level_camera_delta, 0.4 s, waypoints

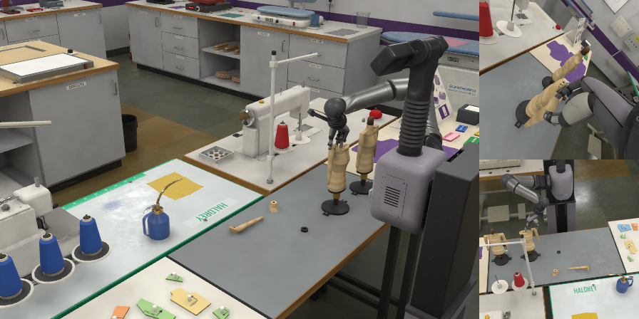R 343 745 1681, -16 98 8, 67 5 74, 20, tips 13 17 104, 13 60 105, 5 38 55, -8 36 49. Base. Camera 1795, 0 43 90, 100 0 0

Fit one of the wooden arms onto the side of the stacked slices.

R505504503503497505485t500507499i501494499m500500500r500500500 B500500500
